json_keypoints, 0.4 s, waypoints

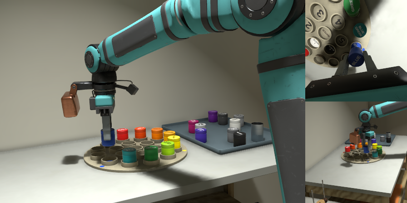R 692 192 99, 0 0 -100, -93 36 0, 40. Camera -281 459 362, 91 -39 -17, -40 -92 -5
{"arm": {"points": [691.8, 192.4, 218.6, 720.1, 181.6, 98.7, 664.2, 202.9, 98.5]}}

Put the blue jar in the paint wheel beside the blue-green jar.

{"arm": {"points": [692.0, 191.8, 189.5, 716.5, 183.0, 69.3, 666.9, 201.5, 69.6]}}
